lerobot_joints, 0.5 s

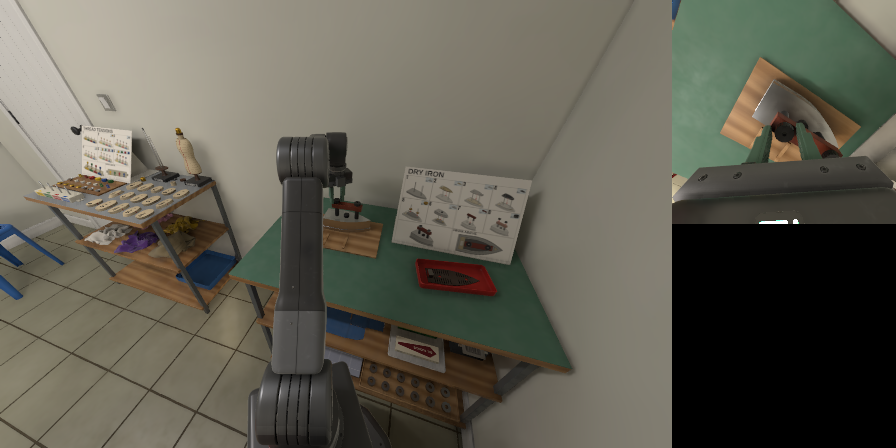R joints 17 52 41 0 87 -22, 678 -255 137, 0 0 -100, 9 -100 0, 34. Torso joints 346. Camera -84 -26 603, 77 -23 -60, -28 -96 0
{"j1.pos": 16.8, "j2.pos": 51.9, "j3.pos": 41.2, "j4.pos": 0.1, "j5.pos": 87.0, "j6.pos": -22.2, "grip.pos": 31, "t1.pos": 346.4}

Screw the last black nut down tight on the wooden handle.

{"j1.pos": 16.8, "j2.pos": 51.8, "j3.pos": 41.5, "j4.pos": 0.0, "j5.pos": 86.6, "j6.pos": -84.7, "grip.pos": 31, "t1.pos": 346.4}
